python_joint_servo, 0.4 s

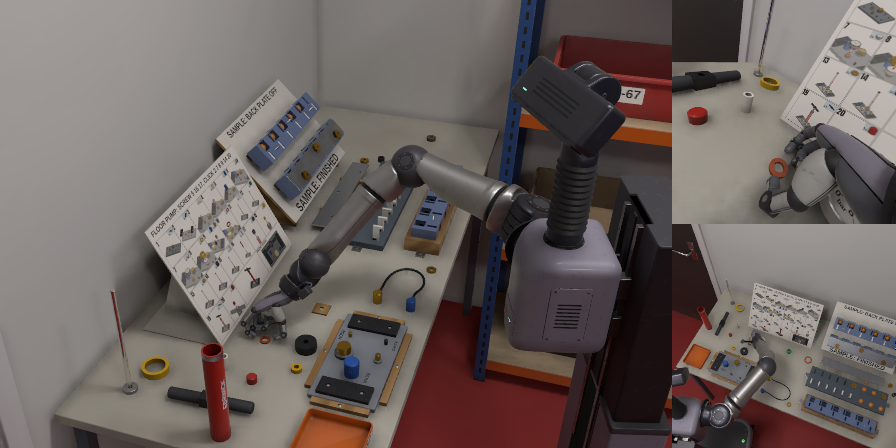R joints 105 39 32 83 39 1 -62, 605 -161 4, 4 47 -88, 99 -10 0, 22, tips 14 15 91, 14 63 91, 5 37 62, -8 34 56. Torso joints 702. Base. Camera 400 1149 1126, 3 -85 -53, -100 -4 0
arm.servo_j([1.837, 0.677, 0.557, 1.452, 0.682, 0.024, -1.084])
arm.gripper.move(0.022)
arm.move_thumb(0.014, 0.015, 0.091)
arm.move_index(0.014, 0.063, 0.091)
arm.move_middle(0.005, 0.037, 0.062)
arm.move_ring(-0.008, 0.034, 0.056)
torso.move(0.702)
base.move(0.000, 0.000, 0.000)

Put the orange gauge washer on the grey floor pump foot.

arm.servo_j([1.800, 0.681, 0.585, 1.431, 0.669, 0.027, -1.090])
arm.gripper.move(0.020)
arm.move_thumb(0.013, 0.015, 0.091)
arm.move_index(0.014, 0.062, 0.091)
arm.move_middle(0.005, 0.036, 0.062)
arm.move_ring(-0.009, 0.034, 0.056)
